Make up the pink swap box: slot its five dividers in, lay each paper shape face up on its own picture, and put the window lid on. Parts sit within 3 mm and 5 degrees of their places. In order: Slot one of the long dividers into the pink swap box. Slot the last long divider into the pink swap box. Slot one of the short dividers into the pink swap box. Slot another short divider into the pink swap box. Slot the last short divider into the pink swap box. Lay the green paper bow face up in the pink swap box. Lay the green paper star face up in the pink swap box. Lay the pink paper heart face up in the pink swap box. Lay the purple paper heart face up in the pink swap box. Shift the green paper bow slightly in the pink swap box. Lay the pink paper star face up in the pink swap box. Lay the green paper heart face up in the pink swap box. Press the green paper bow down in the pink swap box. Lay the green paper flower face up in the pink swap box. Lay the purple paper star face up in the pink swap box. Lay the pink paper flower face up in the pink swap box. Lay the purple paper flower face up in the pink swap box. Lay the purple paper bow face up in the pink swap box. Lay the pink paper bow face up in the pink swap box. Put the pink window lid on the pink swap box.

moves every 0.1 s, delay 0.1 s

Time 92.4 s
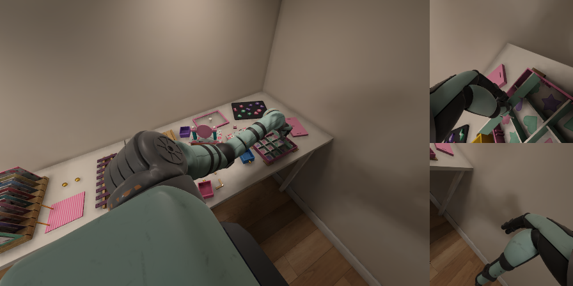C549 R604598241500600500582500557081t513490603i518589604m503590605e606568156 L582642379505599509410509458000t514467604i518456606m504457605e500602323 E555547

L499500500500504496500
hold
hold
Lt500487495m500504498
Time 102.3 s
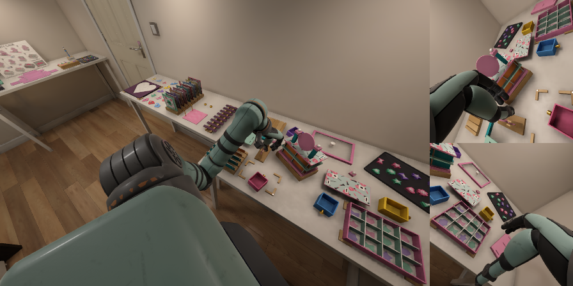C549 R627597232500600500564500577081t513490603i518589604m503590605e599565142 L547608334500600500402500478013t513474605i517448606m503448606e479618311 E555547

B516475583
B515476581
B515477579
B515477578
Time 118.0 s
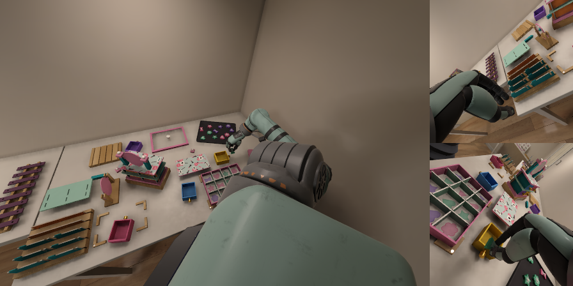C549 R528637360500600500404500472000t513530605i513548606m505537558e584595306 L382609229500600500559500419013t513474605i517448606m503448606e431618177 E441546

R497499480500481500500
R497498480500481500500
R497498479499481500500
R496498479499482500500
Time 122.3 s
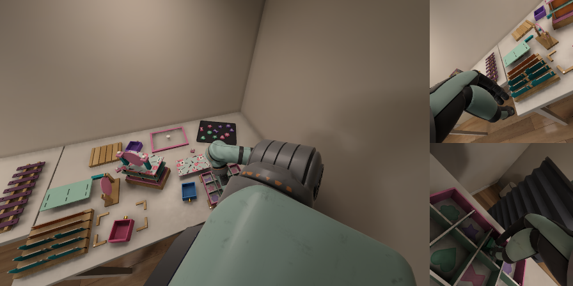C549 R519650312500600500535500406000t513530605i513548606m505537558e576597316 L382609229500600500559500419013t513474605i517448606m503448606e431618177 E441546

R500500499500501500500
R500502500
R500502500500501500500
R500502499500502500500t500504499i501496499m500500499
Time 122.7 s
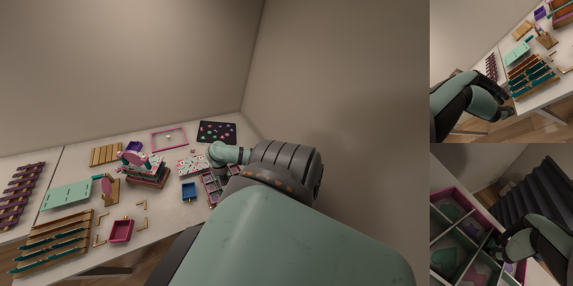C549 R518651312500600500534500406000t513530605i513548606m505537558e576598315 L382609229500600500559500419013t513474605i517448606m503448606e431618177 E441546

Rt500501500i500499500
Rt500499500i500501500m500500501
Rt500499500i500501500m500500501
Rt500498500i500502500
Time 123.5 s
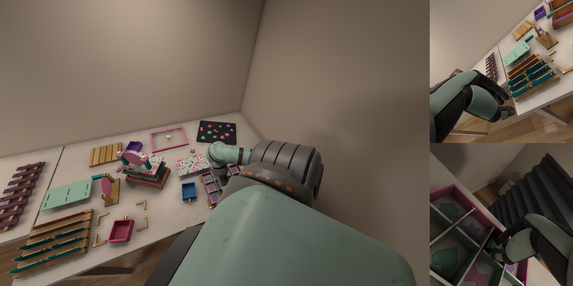C549 R518652312500600500533500405003t513528605i514549606m505537559e576599314 L382609229500600500559500419013t513474605i517448606m503448606e431618177 E441546

R501497499i499503500
R501494499
R500489499i499504500e502496503
R500484500t501500500
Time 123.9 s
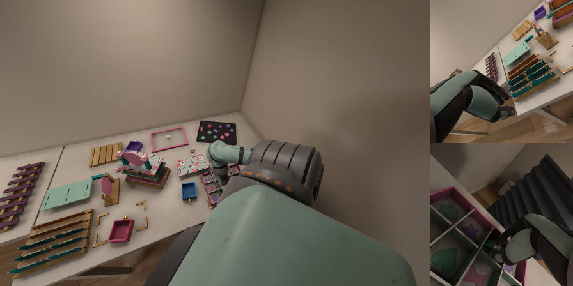C549 R518651312500600500533500405005t513526605i513551606m505537559e577598315 L382609229500600500559500419013t513474605i517448606m503448606e431618177 E441546

R500482500t500501500i500501500m500500501
R501484499t500502500i500499500m500500502
R501490499
Rm500500502
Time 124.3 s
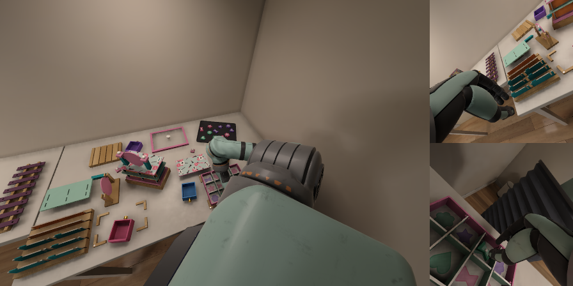C549 R519644312500600500533500405005t513527605i513552606m505537560e578594318 L382609229500600500559500419013t513474605i517448606m503448606e431618177 E441546

R500498499i500499500
hold
R500498500t500498500i500501500m500500501
R499494505500502501500
R499489513500506501500
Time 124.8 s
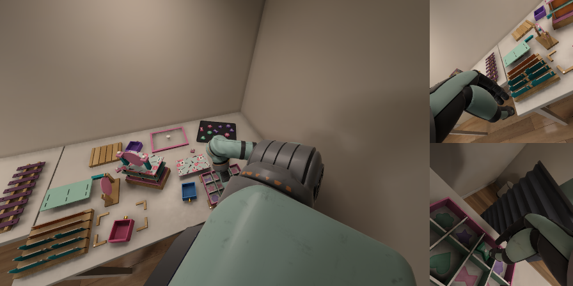C549 R518643312500600500532500405004t513527605i513551606m505537562e578592319 L382609229500600500559500419013t513474605i517448606m503448606e431618177 E441546

R498484525500511500500i500501500
R496483535500515500500e499488512
R495488540500517500500e497493509
R496494542500518500500e494497508
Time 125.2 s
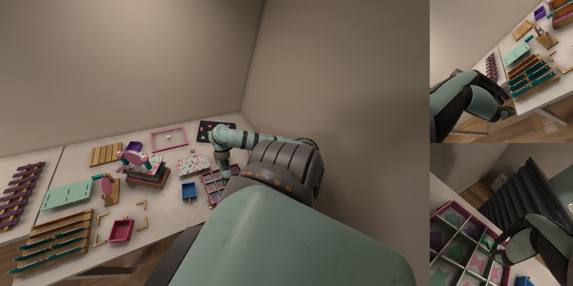C549 R517638323499600500517500402006t513526605i513552605m505537562e578588323 L382609229500600500559500419013t513474605i517448606m503448606e431618177 E441546

R496497543501519500500
R495499543501519500500
R495499542501518500500
R495498542501518499500
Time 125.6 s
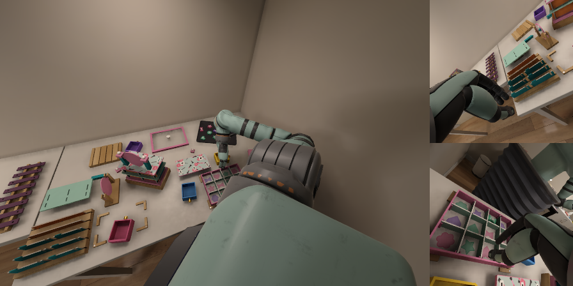C549 R515637342499600499489499401006t513526605i513552605m505537562e575587327 L382609229500600500559500419013t513474605i517448606m503448606e431618177 E441546

R495498543501519499500e485503511
R495499543501519500500
R495499542501519500500
R496499542501519500500
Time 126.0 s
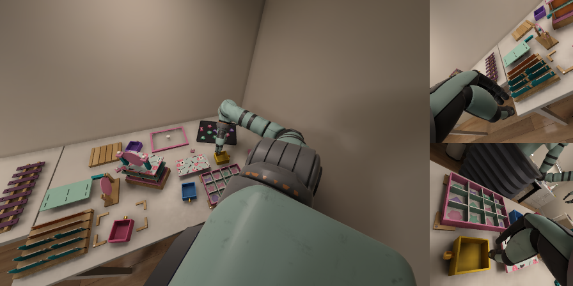C549 R513637361499600499461499408006t513526605i513552605m505537562e568588332 L382609229500600500559500419013t513474605i517448606m503448606e431618177 E441546

R496499542501518500500
R495499542502518499500
R495499542502519499500
R495501541501519500500
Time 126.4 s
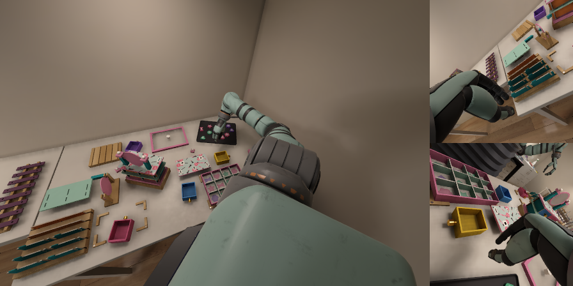C549 R511637381499600499437499423006t513526605i513552605m505537562e559587339 L382608229500600500559500419013t513474605i517448606m503448606e431618177 E441546

R496507536501516500500
R497512528501512499500
R498512516501507499500
R499510506502503499500
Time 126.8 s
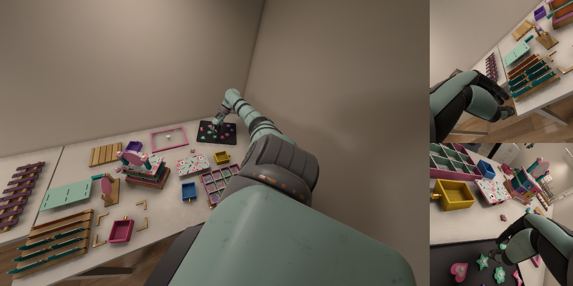C549 R509640397499600499420498440006t513526605i513552605m505537562e545585345 L382608229500600500559500419013t513474605i517448606m503448606e431618177 E441546

R500505501
R501501499
R501499498
hold
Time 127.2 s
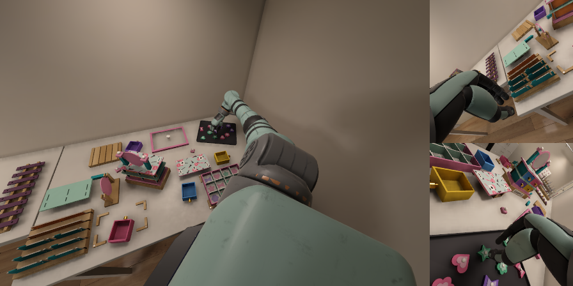C549 R509643399500600500418500442006t513526605i513552605m505537562e542585346 L383608229500600500559500419013t513474605i517448606m503448606e431618177 E441546

R500499498
R500504498
R500510498
R500513498
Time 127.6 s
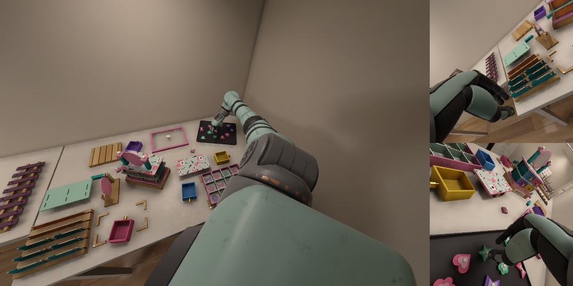C549 R509644399500600500418500442006t513526605i513552605m505537562e541585346 L382608229500600500559500419013t513474605i517448606m503448606e431618177 E441546

R499513498
R500510498500500499500
R500506499
R500502499
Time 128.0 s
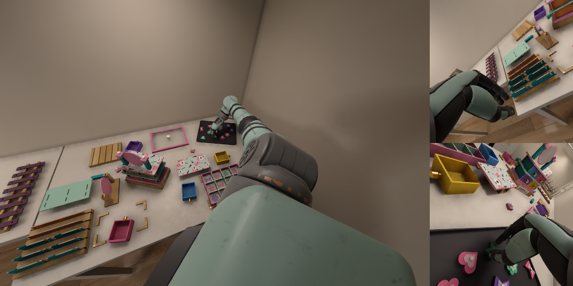C549 R508651398500600500418500442006t513526605i513552605m505537562e537586346 L383608229500600500559500419013t513474605i517448606m503448606e431618177 E441546

R500499498
hold
hold
hold
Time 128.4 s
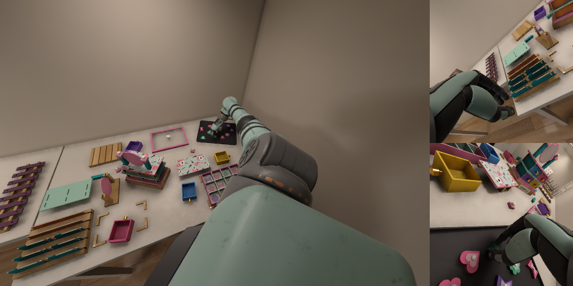C549 R508652398500600500418500442006t513526605i513552605m505537562e536586347 L383608229500600500559500419013t513474605i517448606m503448606e431618177 E441546

Rt500506500i500495500
hold
Rt500506500i501494500
Rt500506498i501494498
Rt501509497i502491497m500500498
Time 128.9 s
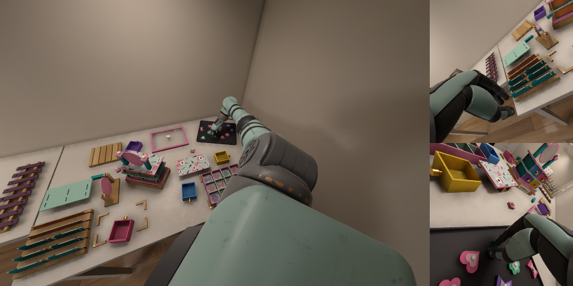C549 R508652399500600500418500442000t513530605i513549606m505537562e536586347 L383608229500600500559500419013t513474605i517448606m503448606e431618177 E441546

Rt501511497i502490497m500500497
Rt500507498i501494498
Ri501493498m500500497
Rt500508497i501492497
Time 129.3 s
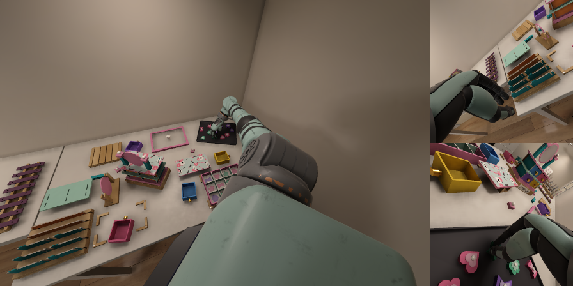C549 R508652399500600500418500442000t513532605i514547605m505537559e536586347 L383608229500600500559500419013t513474605i517448606m503448606e431618177 E441546

Rt500509497m500500497
hold
R501497499m500500498
R501493499m500500498
R500487499t500506498i500494498m500500498
R500480498t500505499i500496499m500500499
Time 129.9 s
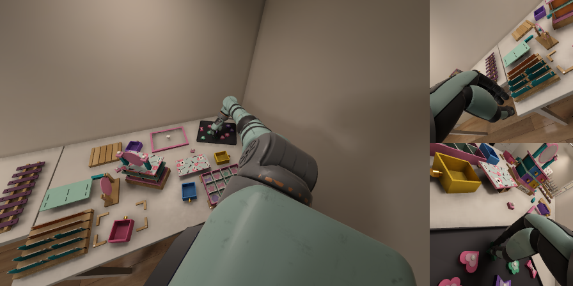C549 R509651399501600500418501442000t513532605i514546605m505537556e537586346 L383608229500600500559500419013t513474605i517448606m503448606e432618177 E441546

R501479498m500500501
R501484498
R500490498t500505498i501495498m500500502
hold
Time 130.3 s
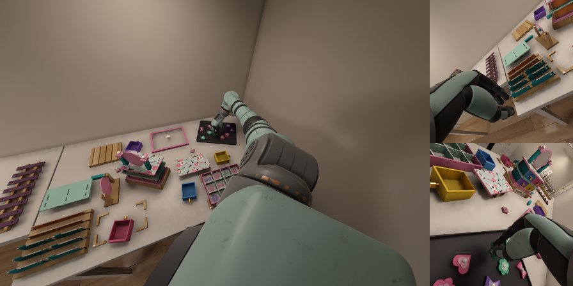C549 R508643399501600500418501442000t513532605i514547606m505537555e542585346 L382608229500600500559500419013t513474605i517448606m503448606e431618177 E441546

R500498499
hold
hold
hold
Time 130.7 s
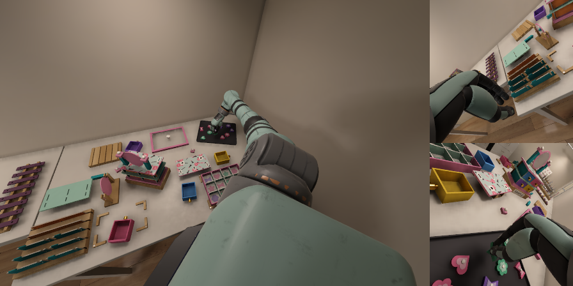C549 R508643398500600500418500442000t513532605i514547605m505537557e542585346 L383608229500600500559500419013t513474605i517448606m503448606e431618177 E441546

Ri501494498
Rt500506498m500500499
R500497498
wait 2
R502493494t500507498
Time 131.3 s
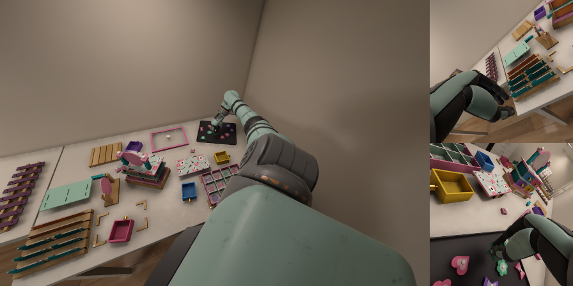C549 R508643398500600500418500442000t513532604i514547605m505537556e543585345 L383608229500600500559500419013t513474605i517448606m503448606e431618177 E441546

R503488489500501500500i501493498m500500499
R505485480500503501500
R506485471500504501500t500508497i501492497m500500499
R509490462499505500500i501491497m500500498
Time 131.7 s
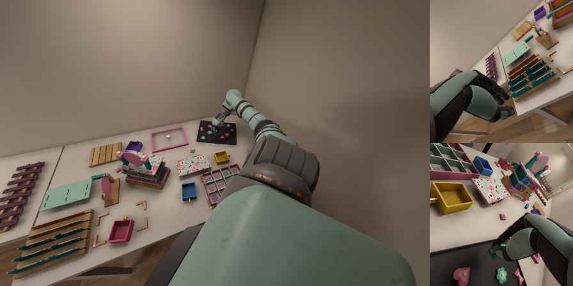C549 R510638392500600501417501445000t513532605i514547606m505537555e552587342 L383608229500600500559500419013t513474605i517448606m503448606e432618176 E441546

R510495456499506500500t500509497e541510469
R510498454499507501500
R510499453499507501500
R510499453499506501500
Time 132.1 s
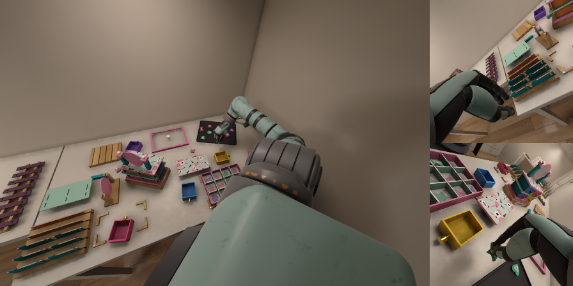C549 R514636371501600501411501454000t513532604i513547606m505537553e574591325 L382608229500600500559500419013t513474605i517448606m503448606e431618177 E441546

R510499454499506501500
R510499454499507500500
R510499454500507500500e522505458
R509500456500506500500e517506458
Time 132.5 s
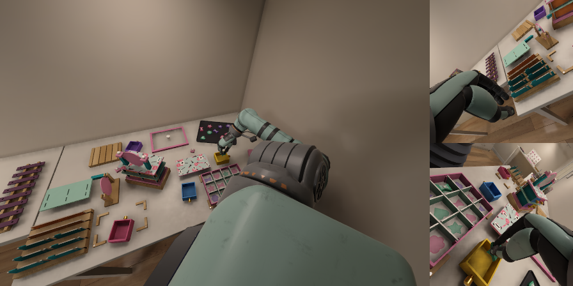C549 R518636354501600500407501462000t513532604i513547606m505537553e584592312 L382608229500600500559500419013t513474605i517448606m503448606e431618177 E441546

R509503460499505500500
R507510468499504501500
R505517478499503501500
R502520488499502500500
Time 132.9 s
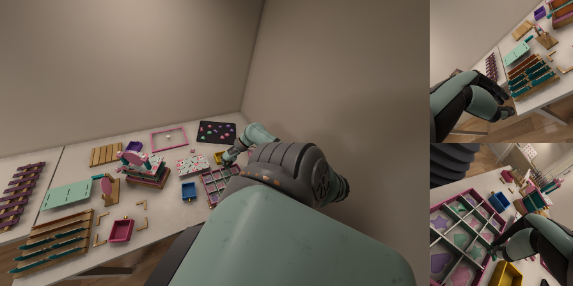C549 R521640338500600500405500469000t513532604i513547606m505537553e589595295 L382609229500600500559500419013t513474605i517448606m503448606e431618177 E441546

R500520495
R500516498
R500511499
R500505499
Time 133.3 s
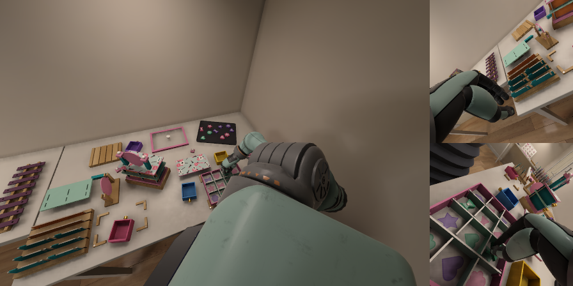C549 R522649336500600500405500470000t513532604i513547606m505537553e587599289 L382609229500600500559500419013t513474605i517448606m503448606e431618177 E441546

hold
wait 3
R500499500
R500499501
hold
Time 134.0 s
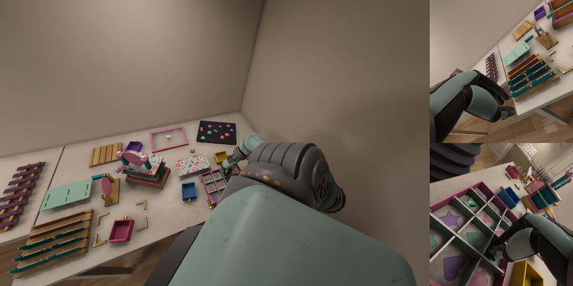C549 R521650336500600500405500470000t513532604i513547606m505537553e587599289 L382609229500600500559500419013t513474605i517448606m503448606e431618177 E441546

hold
hold
R500500500e497504497
R500502500e497504497
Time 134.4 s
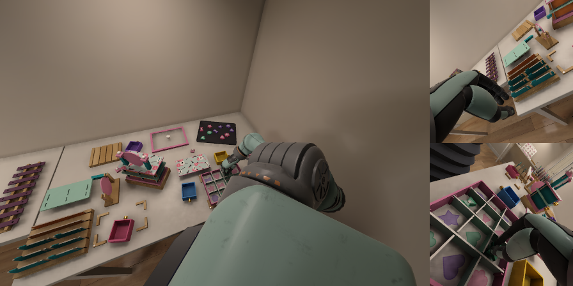C549 R521650336500600500405500470000t513532604i513547606m505537553e587599289 L382609229500600500559500419013t513474605i517448606m503448606e431618177 E441546

R500502499
R500502499
R500501500501500500500t500506498i501494498m500500501
Rt500500499i500500499m500500503
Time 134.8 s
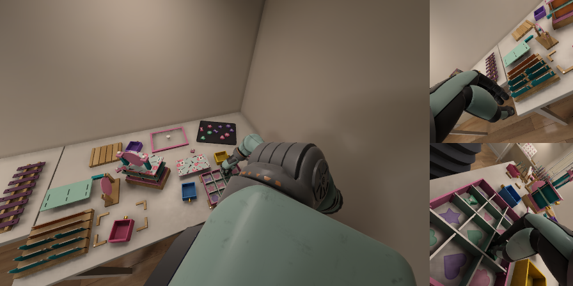C549 R521651336500600500405500470000t513532604i513547606m505537553e586601289 L382609229500600500559500419013t513474605i517448606m503448606e431618177 E441546

Rt500497500i500503500m500499507
Rt500496500i500504500m500499505
hold
R500498499m500500502
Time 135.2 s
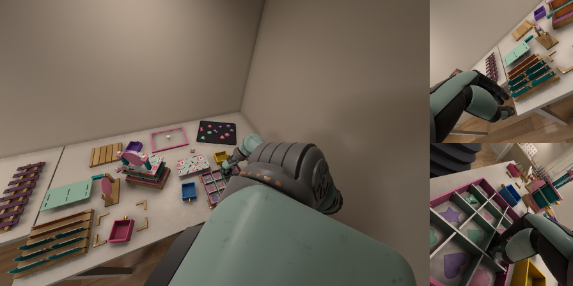C549 R521652337500600500405500470001t513529604i514549606m505536559e585601288 L382609229500600500559500419013t513474605i517448606m503448606e431618177 E441546

R500494499
R500488499i499501500m500500502
R500480500m500500502
R500474503500501500500t500497500i500503500
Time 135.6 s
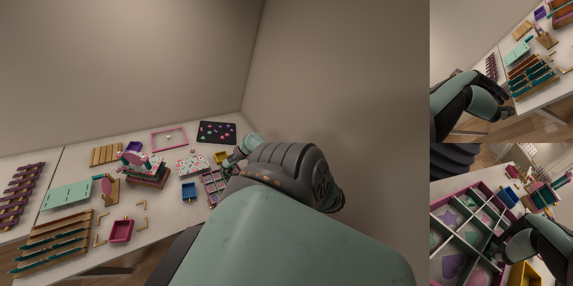C549 R521648336500600501405500470003t513528604i513551606m505536561e587600289 L382609229500600500559500419013t513474605i517448606m503448606e431618177 E441546

R499473514500505500500t500496500i500504500
R498476526500508500500e500494520
R498485539500512500500
R497493549500515500500t500499500
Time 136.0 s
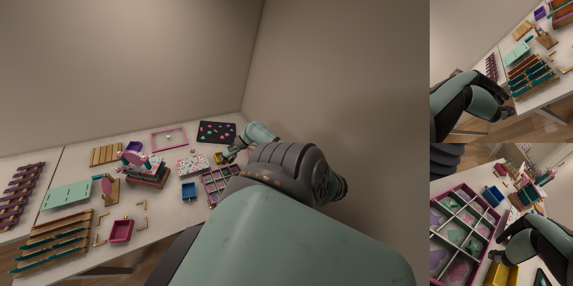C549 R521638345500600500402500479008t513525604i513554605m505536563e589595296 L382609229500600500559500419013t513474605i517448606m503448606e431618177 E441546

R497496553500517500500
R497498553500517500500e482505527
R497498553501517500500
R497498553501517500500
